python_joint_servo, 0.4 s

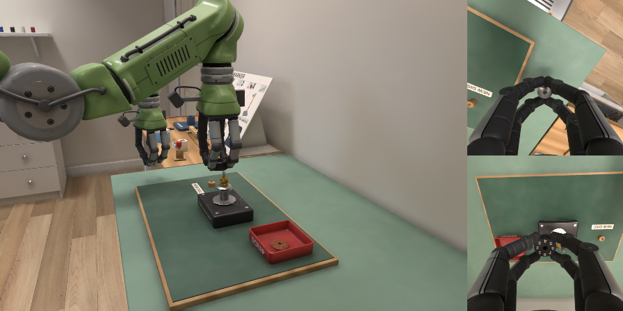R joints -15 -2 48 72 106 163 31, 493 -89 155, 0 -1 -100, -1 100 -1, 14, tips 19 -15 146, 18 15 146, -18 16 146, -18 -16 146. L joints 6 -21 39 90 127 139 57, 407 230 64, 0 0 -100, -44 90 0, 0, tips 19 4 146, 18 -7 146, -18 -7 146, -18 4 146. Torso joints 733. Base. Camera 296 -670 369, 35 88 -32, 93 -37 0
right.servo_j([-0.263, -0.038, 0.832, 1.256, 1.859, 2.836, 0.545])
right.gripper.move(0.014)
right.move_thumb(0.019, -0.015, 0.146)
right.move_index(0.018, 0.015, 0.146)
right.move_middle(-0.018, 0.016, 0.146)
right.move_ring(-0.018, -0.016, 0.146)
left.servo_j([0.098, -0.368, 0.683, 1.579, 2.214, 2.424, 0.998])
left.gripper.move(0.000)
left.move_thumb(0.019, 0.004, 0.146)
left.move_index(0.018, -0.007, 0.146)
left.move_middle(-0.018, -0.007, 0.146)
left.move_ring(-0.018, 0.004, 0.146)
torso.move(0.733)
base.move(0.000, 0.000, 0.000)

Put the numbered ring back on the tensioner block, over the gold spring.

right.servo_j([-0.328, 0.147, 0.648, 1.241, 1.931, 2.763, 0.680])
right.gripper.move(0.000)
right.move_thumb(0.019, -0.006, 0.143)
right.move_index(0.018, 0.004, 0.142)
right.move_middle(-0.018, 0.003, 0.141)
right.move_ring(-0.018, -0.005, 0.142)
left.servo_j([0.098, -0.371, 0.684, 1.582, 2.214, 2.425, 0.997])
left.move_thumb(0.019, -0.005, 0.141)
left.move_index(0.018, 0.007, 0.139)
left.move_middle(-0.018, 0.006, 0.140)
left.move_ring(-0.018, -0.010, 0.139)
